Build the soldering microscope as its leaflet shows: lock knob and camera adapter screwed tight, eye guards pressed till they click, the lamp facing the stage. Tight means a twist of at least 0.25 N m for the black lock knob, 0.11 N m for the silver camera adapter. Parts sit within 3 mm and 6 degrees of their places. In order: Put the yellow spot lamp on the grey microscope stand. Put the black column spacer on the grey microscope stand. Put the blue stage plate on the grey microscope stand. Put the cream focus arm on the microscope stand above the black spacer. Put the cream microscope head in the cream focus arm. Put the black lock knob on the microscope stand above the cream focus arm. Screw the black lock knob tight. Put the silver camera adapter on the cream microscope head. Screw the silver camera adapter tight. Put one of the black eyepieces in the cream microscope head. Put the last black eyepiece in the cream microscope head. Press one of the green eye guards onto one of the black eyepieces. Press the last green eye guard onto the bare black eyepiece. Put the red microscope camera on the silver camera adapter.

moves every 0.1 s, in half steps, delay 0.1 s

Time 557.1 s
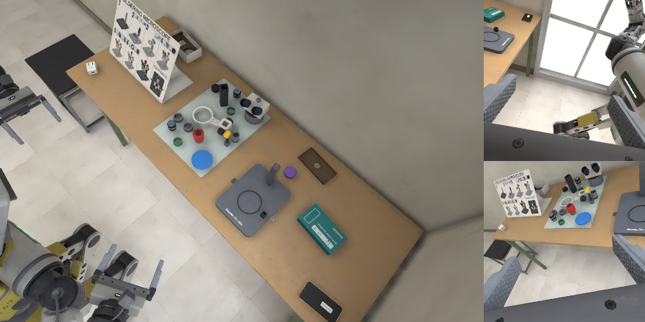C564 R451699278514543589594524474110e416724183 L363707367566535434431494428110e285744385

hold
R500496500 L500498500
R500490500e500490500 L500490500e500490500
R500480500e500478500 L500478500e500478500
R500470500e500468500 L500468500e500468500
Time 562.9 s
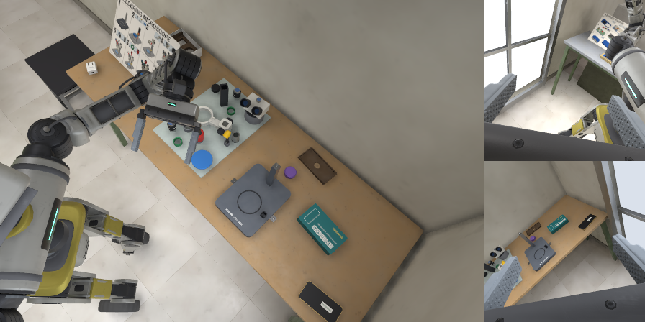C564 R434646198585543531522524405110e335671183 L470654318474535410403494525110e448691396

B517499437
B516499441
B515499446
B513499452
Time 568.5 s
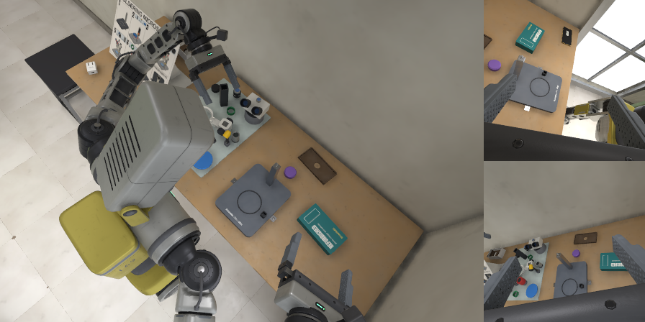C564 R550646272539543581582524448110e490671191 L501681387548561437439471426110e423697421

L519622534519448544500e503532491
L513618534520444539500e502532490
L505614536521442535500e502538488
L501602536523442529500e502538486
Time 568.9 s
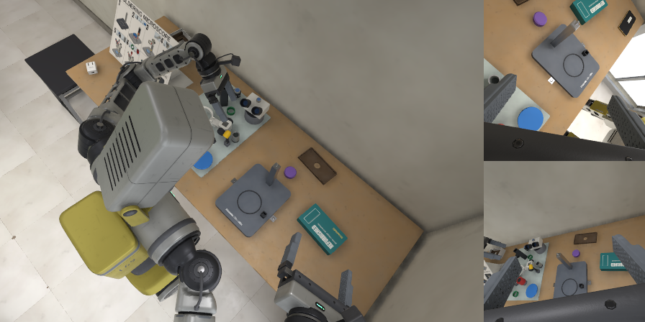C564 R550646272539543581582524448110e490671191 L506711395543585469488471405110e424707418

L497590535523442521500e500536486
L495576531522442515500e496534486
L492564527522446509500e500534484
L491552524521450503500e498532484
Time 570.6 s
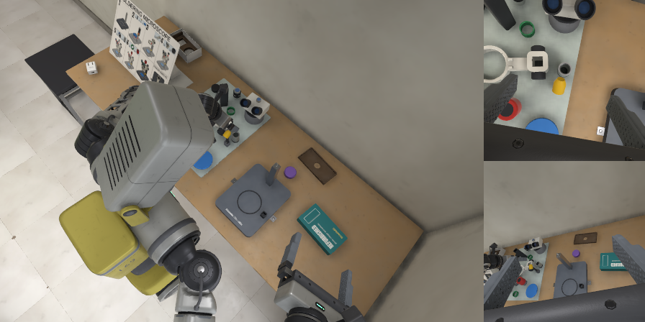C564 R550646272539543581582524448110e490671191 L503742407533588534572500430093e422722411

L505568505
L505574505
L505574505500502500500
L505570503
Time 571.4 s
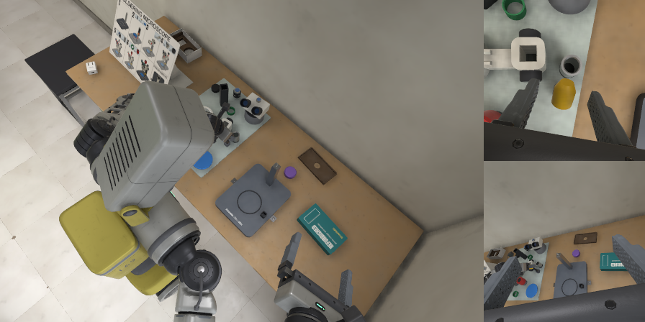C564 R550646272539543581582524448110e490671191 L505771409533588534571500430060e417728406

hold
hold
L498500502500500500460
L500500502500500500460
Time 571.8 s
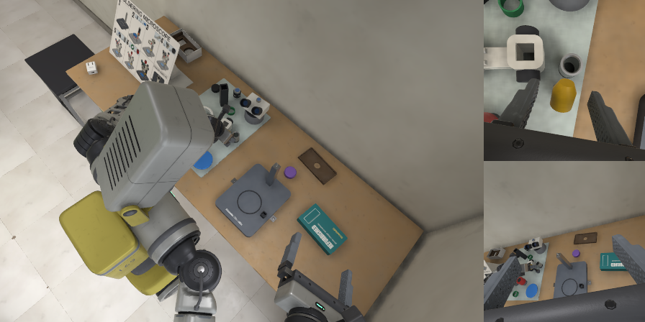C564 R550646272539543581582524448110e490671191 L505772409533588533571500430059e417729406

L500500500500500500460
L500498500500500500490
L500496500500500500490
L500486500500500498490
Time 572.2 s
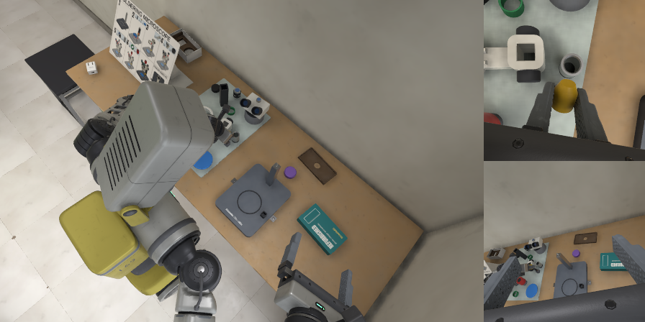C564 R550646272539543581582524448110e490671191 L505772409533588533571500430025e417728406

L500474500
L500460500
L500452498
L500456500
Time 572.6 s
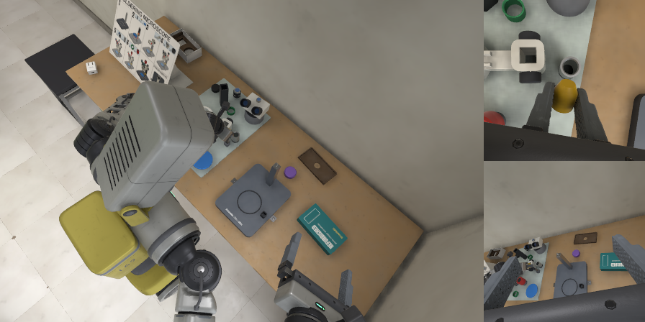C564 R550646272539543581582524448110e490671191 L505765409534588533571500430025e417726408

L500468500
L500484500
hold
hold
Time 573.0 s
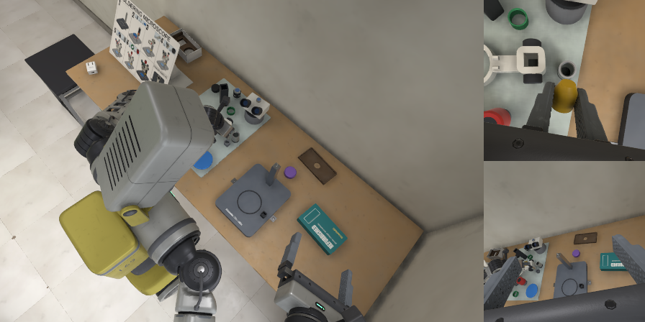C564 R550646272539543581582524448110e490671191 L505759409533588533571500430025e418725409

hold
R500518502504494497500 L506500489500506500500
R501538504507488495500 L515498476500514500500
R501560506509482491500 L522498458500524500500
R499576508512476488500 L527498448500530500500
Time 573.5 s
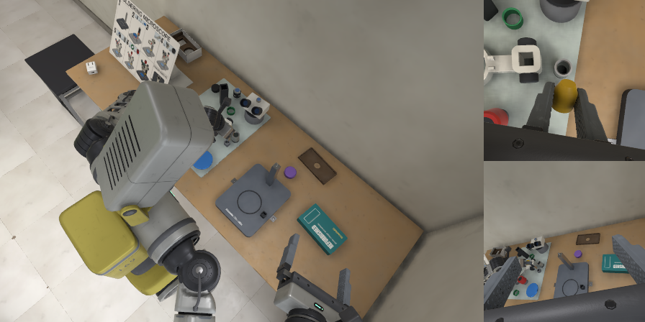C564 R551650272536540584585523452110e490676190 L507759406535588532567500426025e419725408

R499586510514472486500 L532496441500532500500
R499592510514472486500 L533496436500534500500
R499594510514472486500 L531498437500536500500
R498594510514472486500 L531498437500536500500
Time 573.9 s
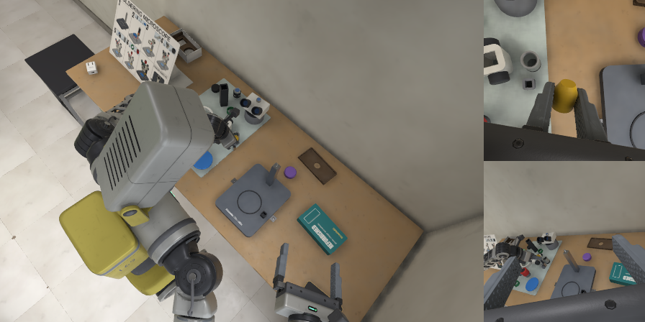C564 R550668274522527594595518473110e489695191 L513759394541588522547500412025e425726407

R496594511514470486500 L533496436500536500500
R497594509514470486500 L531496437498536500500
R499590506512472486500e509550519 L531498437498536500500
R497582507510476486500e512532514 L531496437500536500500
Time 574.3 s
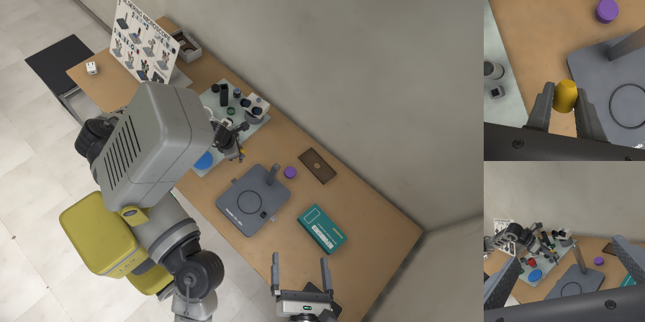C564 R550691277499513599600507500110e489712197 L521758378546588508518500402025e434727405

R497564505509482491500e508502501 L529496435500536500500
R498544502505486493500e509486493 L529496435500534498500
R500522502e509488495 L529498435500534500500
R500508500500498500500e502494498 L531496437500536500500
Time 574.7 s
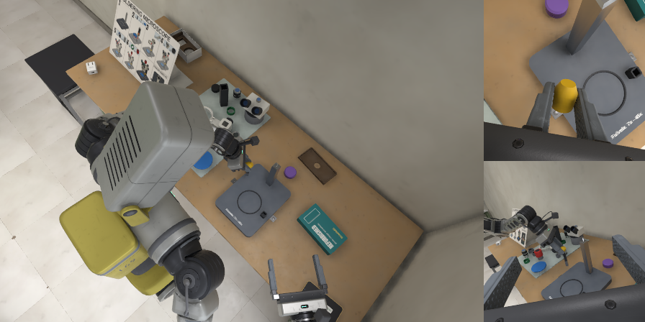C564 R549703278487507599599500513110e491712197 L527758363547588496491500400025e443726402

R500500500 L529496437500536500500
L527496437500536500500
L527496435500536500500
R500500500 L529496435500534500500
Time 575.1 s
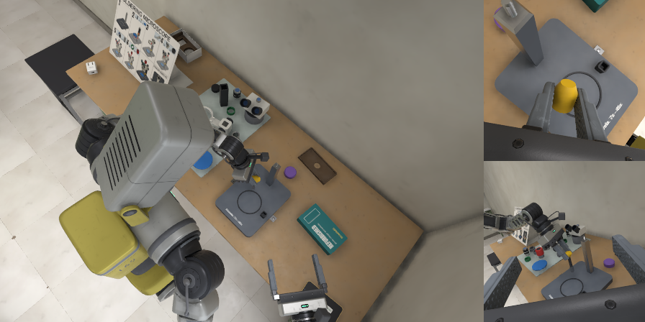C564 R549704278487507599599500513110e491711196 L534757349543589483464500407025e453725397

L529498437500534498500
L527498437498536498500
L526498442500534500500
L522502446500530500500
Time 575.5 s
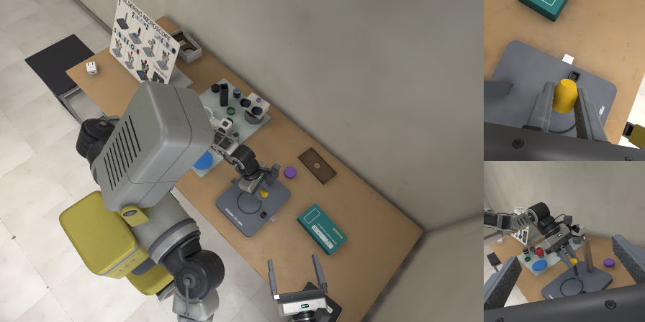C564 R549704278487507599599500513110e491711196 L540756335537588472440500420025e463722391

L515512463500520500500
L507520481500510500500
L503516493
L502506498500502500500
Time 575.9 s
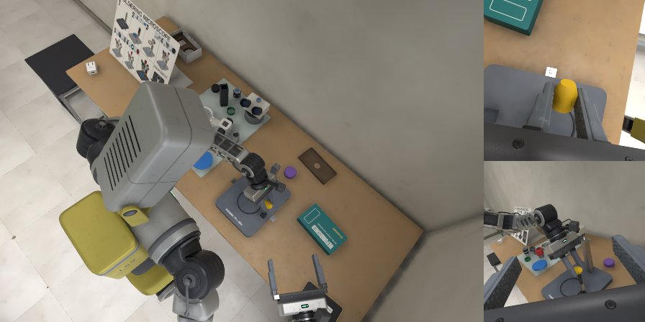C564 R549704278487507599599500513110e491711196 L543759328533589468430500428025e466722387

hold
hold
L498506502
L498514502500500498500
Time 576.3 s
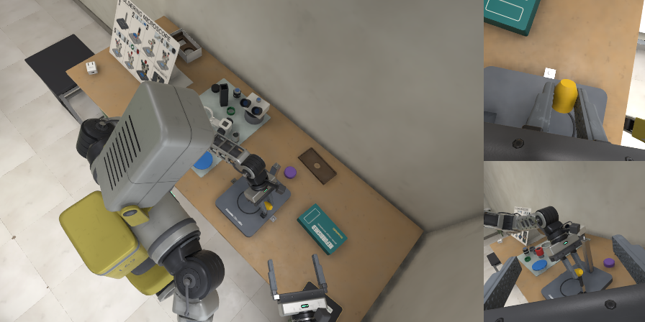C564 R549704278487507599599500513110e491711196 L543760328533589467429500429025e466722387

L498518502
L500518500
L500518500
L500518500
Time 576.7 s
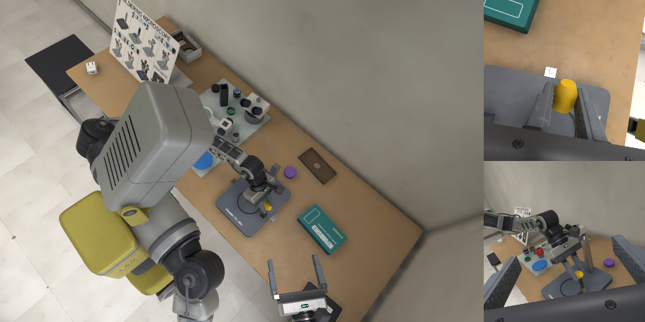C564 R549704278487507599599500513110e491711196 L543764328534588467429500429025e465724387

L500516500
L500516500
L500516500
L500514500
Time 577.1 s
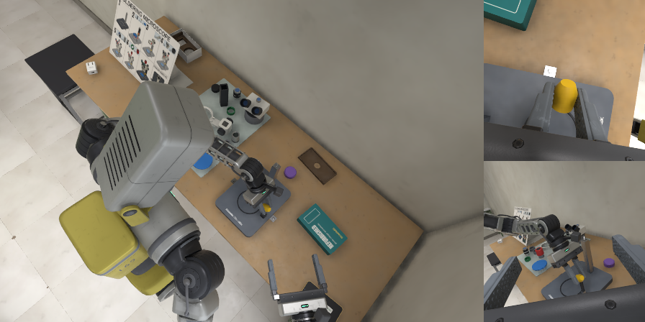C564 R549704278487507599599500513110e491711196 L543767328534588467429500429025e464725386

hold
hold
L500506502500498500519
hold
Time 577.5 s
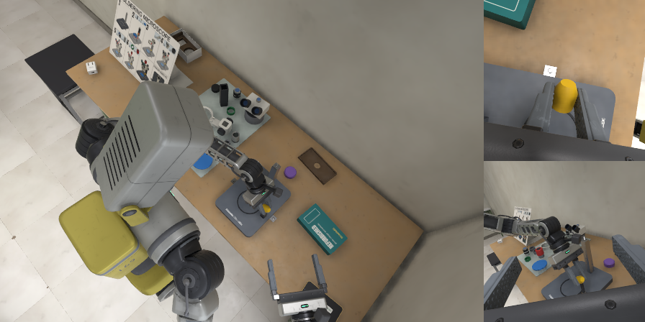C564 R549704278487507599599500513110e491711197 L543768328534588467429501429026e464726386

hold
hold
hold
hold
L496480503
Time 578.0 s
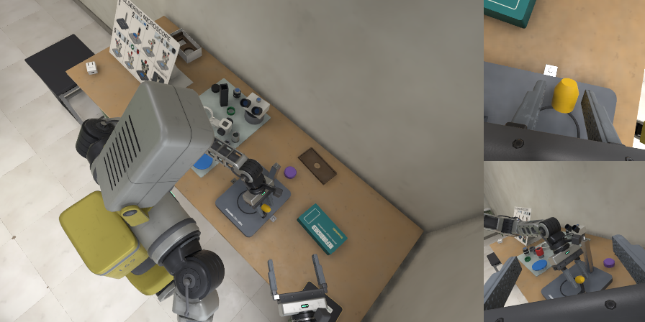C564 R549704278487507599599500513110e491711196 L543769328534588467430501429044e464726386

L495458507
L492440515
L486428528498496500500
L481426549498490498500
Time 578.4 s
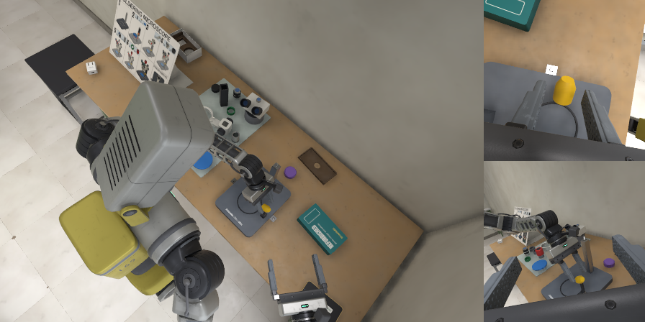C564 R549704278487507599599500513110e491711196 L541759331534588467430501428044e464722391

L478430568497486496500
L475432579495484497500
L474434583495484497526e456484547
L473448587497482496500
